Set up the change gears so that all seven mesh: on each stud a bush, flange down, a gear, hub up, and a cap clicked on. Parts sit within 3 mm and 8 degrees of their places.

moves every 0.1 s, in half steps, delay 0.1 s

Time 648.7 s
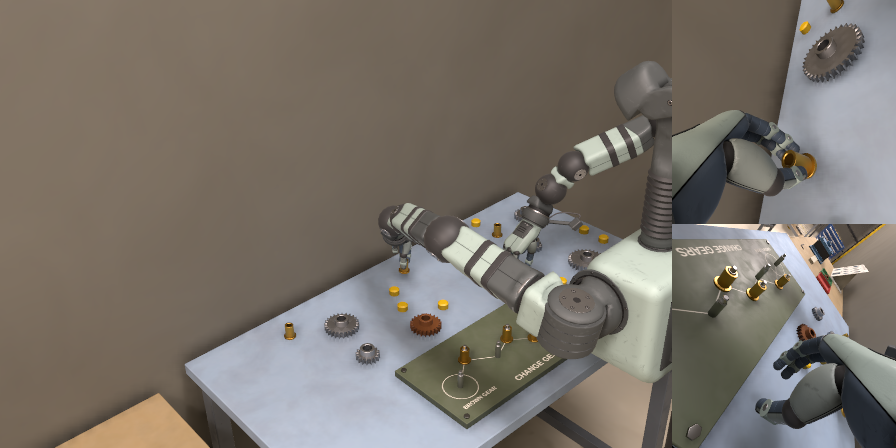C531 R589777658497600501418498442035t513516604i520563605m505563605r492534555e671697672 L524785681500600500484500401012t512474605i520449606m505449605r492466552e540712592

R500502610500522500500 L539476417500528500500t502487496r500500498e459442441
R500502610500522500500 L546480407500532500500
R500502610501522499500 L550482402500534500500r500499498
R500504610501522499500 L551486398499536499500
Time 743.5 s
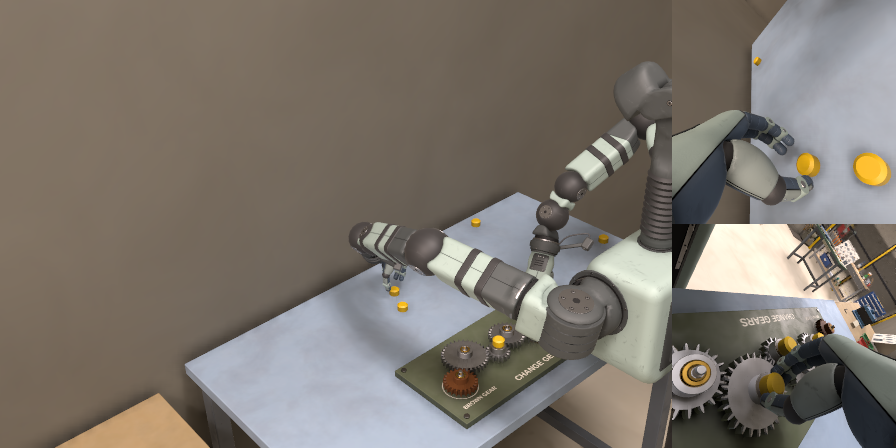C531 R595781626500600500452499412018t512522604i519553605m505551606r491537546e659693670 L516789664500600500446500416034t513485604i520437605m505438605r492466555e531715584

R503488500t500501500i500501500m500501500 L503516497t500497500i500505500m500505500
R504478501t500500499i500501500m500501500 L503508497t500497500i500505500m500505500
R512468511t500496499i500505499m500505499 Lt500497500i500505500m500505500
R521464527t500493500i500509500m500511499r500499504 Lt500496500i500505500m500505500
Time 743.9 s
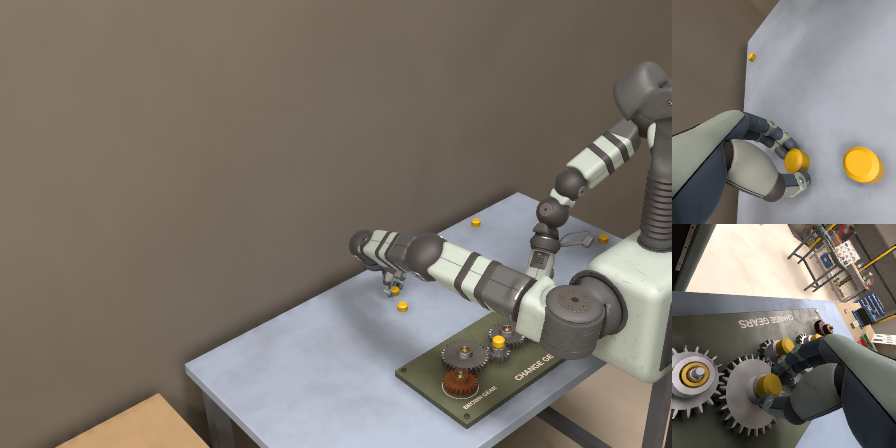C531 R595779626500600500452500412022t512521604i519556605m505554606r491537546e660692670 L516793664500600500446500416024t513480604i520444605m505444606r492466555e531718585

R537472549500498500500t501492500i500510500m500512499r501497505e554496500 L503496497500502500500i500505500m500506500
R551484569t501495501i501506501m500507500r500499505e564504501 Li500502500m500502499
R561496582500498500500r500499505e566506498 L501498499500504500500t501488497i499505498m500505497r500500498
R566504588r500500504e561506495 Lt502479493i498508496m500508495
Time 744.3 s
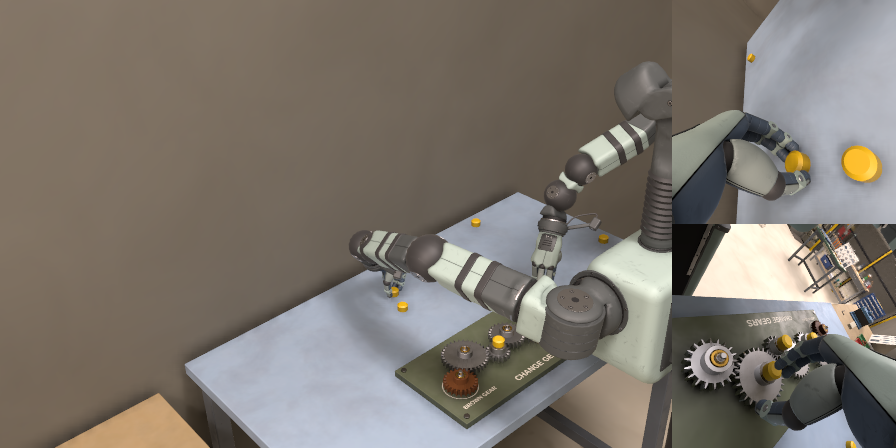C531 R602773636500600500453500412039t513514604i519565605m505565605r491534551e671690669 L516793664500600500445500417020t513480605i520447606m505448606r492466555e531719585

R567508590501498499500e551508494 L503490497t502477492i498510496m500510495r500500497
R569510591501496499500 L503478494t502477492i498511496m500511495
R569512591 L506466484500502500500m500511496r500500498
R567510590 L513460471500504500500t501479493r500500498
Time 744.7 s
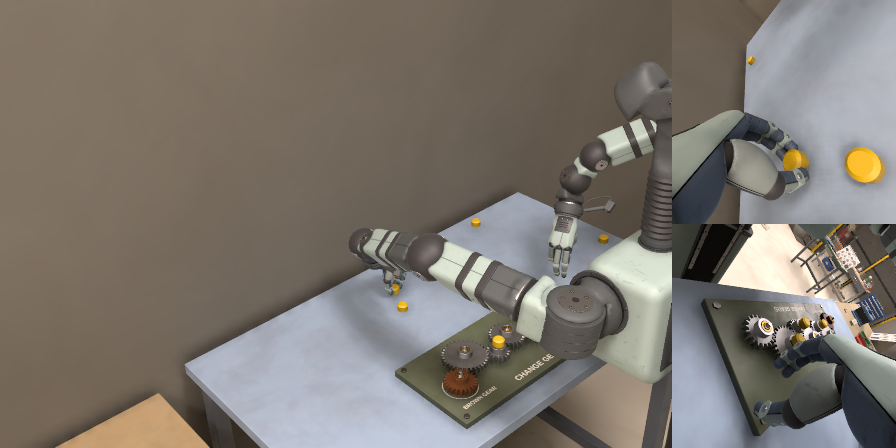C531 R616774656500600499454499411040t513513605i520566606m505565605r491534555e684691668 L516792664500600500444500417017t513477604i520447605m505448605r492466553e531718585

R566510591501498499500 L521460452500506500500r500500498
R567510590 L530464433500508500500e474432448
R566510588503496500500r500499501 L539472414500510500500r500500498
R566510588 L546476401500510500500
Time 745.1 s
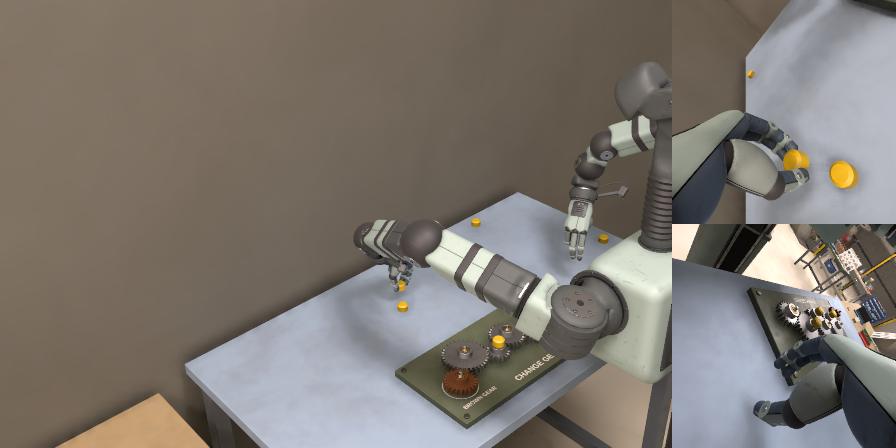C531 R630777675500600499455499411040t513513605i520566606m505565605r491534555e686691667 L520784656500600500440500420017t513478604i520448605m506448605r492466550e527704576

R566512588501498499500e458500511 L549484394500510500500
R564512587501498499500e451504513 L549486394499510499500m499511495r500499498
R558512579e457516515 L549488394499512499500
R553512569501498499500e468530517 L549488394499512499500
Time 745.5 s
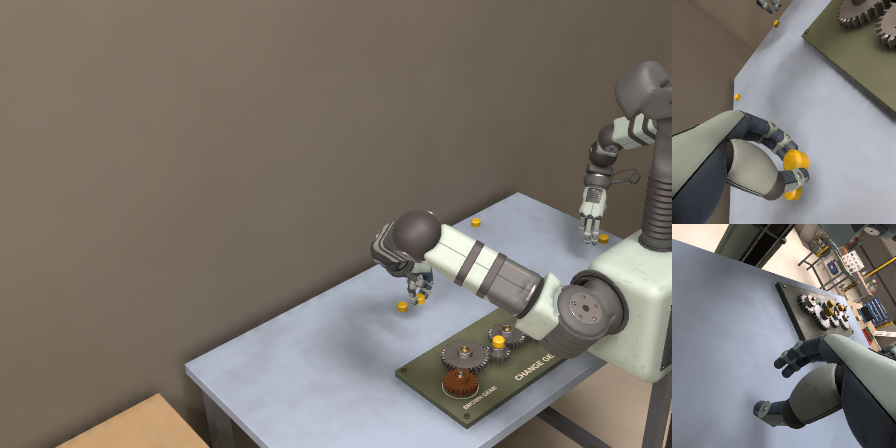C531 R643779695499600500457499410040t513513605i520566606m505565605r491533556e680691669 L530780635500600501435500424017t513478604i520448605m506448605r492466549e524690560

R544514556e477536517 L548488395499510499500
R535514542501498499500 L547490397500510500500i499510497r500499499
R524514527 L544492405500510500500
R514512515 L541494416499510499500
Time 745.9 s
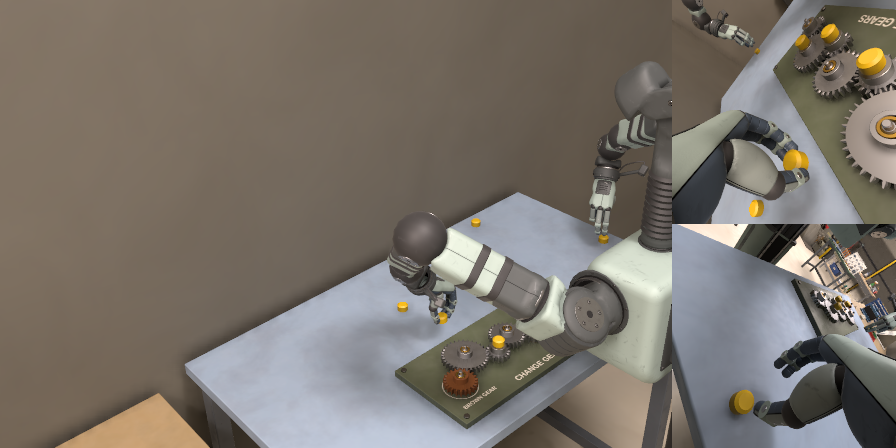C531 R652783708500600500458500409040t513513605i520566606m505565605r491533556e675697672 L541778614500600501429500429017t513478604i520448605m505448605r492465547e524682544

R505508507 L533496430499508499500
L525498445e501496460
L516502461499504501500e500502473
L510504474e498504487
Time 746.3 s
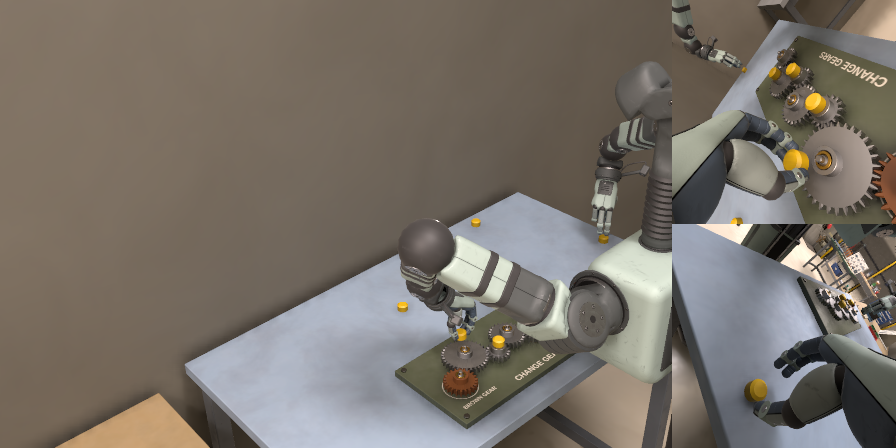C531 R654784710500600500458500409040t513513605i520566606m505565605r491533556e674700673 L548777599500600501426501433017t513478604i520448605m505448605r492464547e525679533

L505504486e499502499
hold
hold
hold
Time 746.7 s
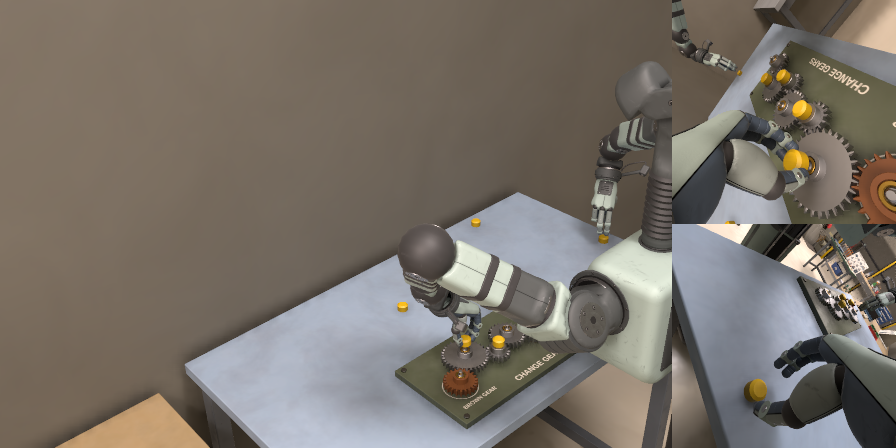C531 R654784710500600500458500409040t513513605i520566606m505565605r491533556e674700673 L550778596500600500425500434017t513478604i520448605m505448605r492464547e525680531

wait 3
L500500497
R500498497
hold
hold
L501502499497500503500
L501508501495500509500
R501498496 L503510503
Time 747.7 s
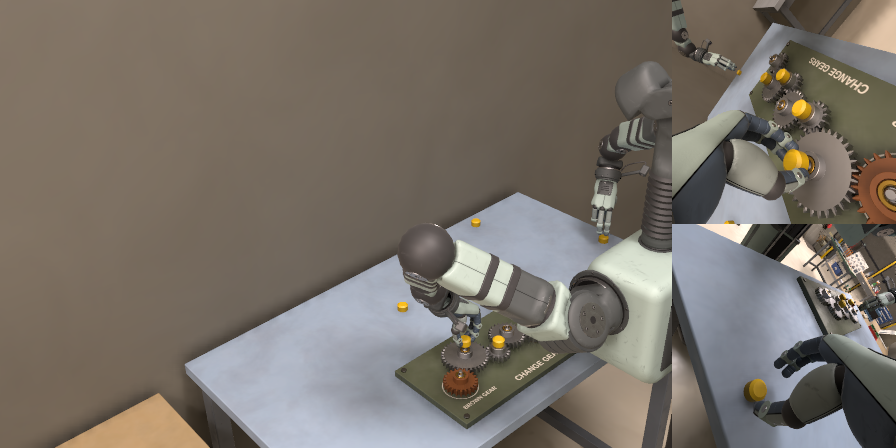C531 R654784710500600500458500409040t513513605i520566606m505565605r491533556e674700673 L549778596499600499425499434017t513478604i520448605m505448605r492464547e525679532

L503510500
L501506499
L500504497500500500500
R500498497 L500500497
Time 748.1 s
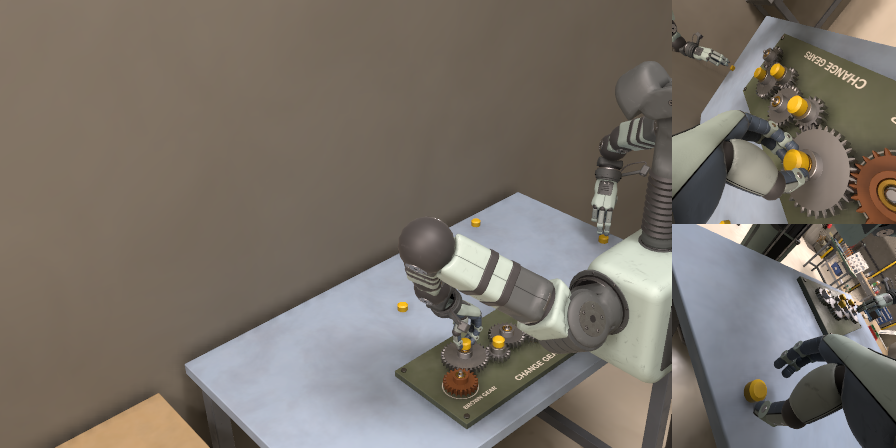C531 R654784710500600500458500409040t513513605i520566606m505565605r491533556e674699673 L550780596496600497425495434017t513478604i520448605m505448605r492464547e525679535

hold
L500500497t501474490i498512496m499513494r500499500
L500508497t502469487i497514495m499515493
L500516497t503468486i497515495
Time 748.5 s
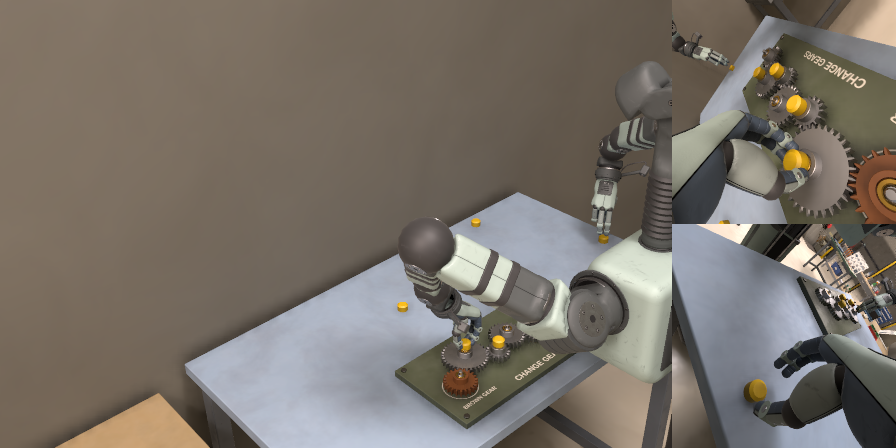C531 R654784710500600500458500409040t513513605i520566606m505565605r491533556e674700673 L550781596496600497425495434016t513477604i520448605m505448605r492464547e525679535

L501514499i497516494m500517492
L499514499t503468485
L499514499
hold
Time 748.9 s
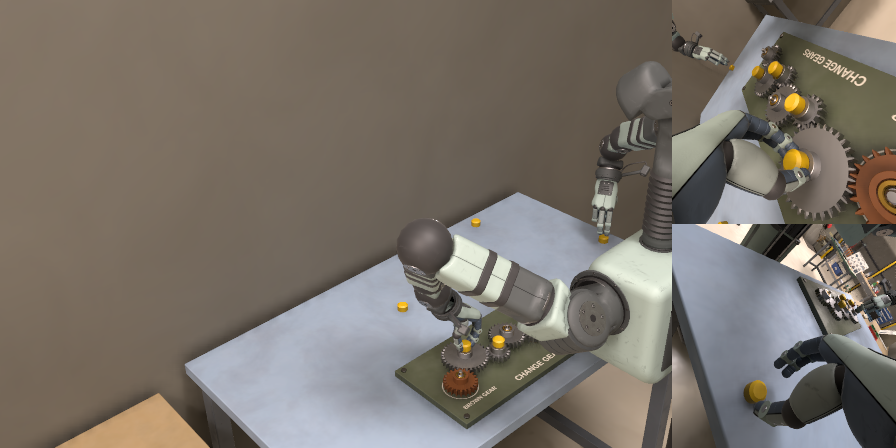C531 R654784710500600500458500409040t513513605i520566606m505565605r491533556e674700673 L550782597496600498425496434016t515478604i520450605m509449605r492464547e524680536

L498508493t501466485i498513495
L498504493
hold
L500504494
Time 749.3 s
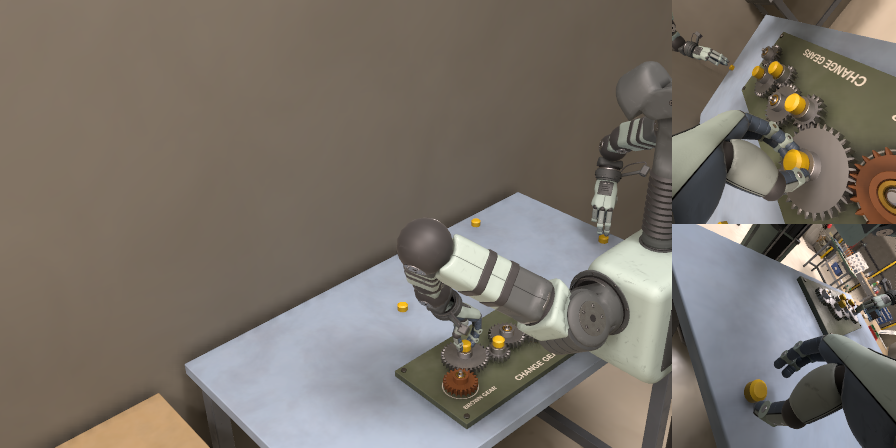C531 R654785710500600500458500409040t513513605i520566606m505565605r491533556e674700673 L550782597496600498425495434016t514478604i520450605m509449605r492464547e524680536

hold
hold
L498498496
L498494496
